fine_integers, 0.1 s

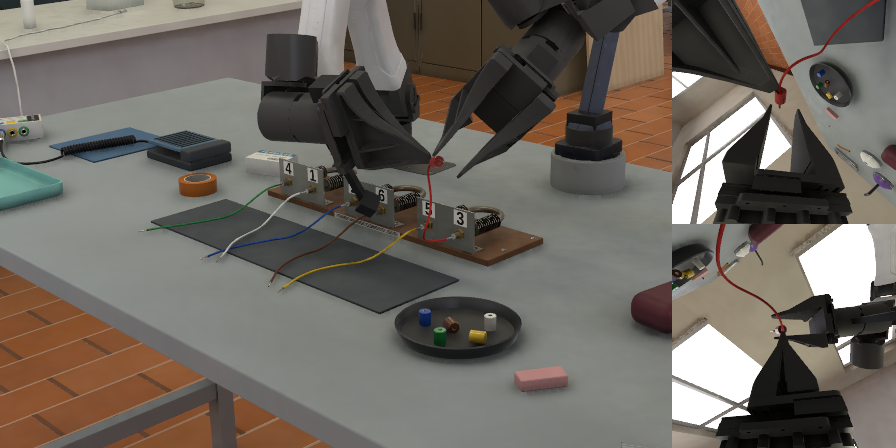R 395 28 957, -9 99 8, -94 -11 33, 0. L 400 73 965, 90 3 -43, -34 67 -66, 31. Camera 1302 758 1293, -68 -65 -33, -68 73 -4
39471,2758,95712,-10573,13507,15665,0,39968,7312,96500,-8580,18647,-4954,3100

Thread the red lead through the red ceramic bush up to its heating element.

39483,2760,95710,-10570,13500,15651,0,39980,7333,96512,-8581,18646,-4953,3100
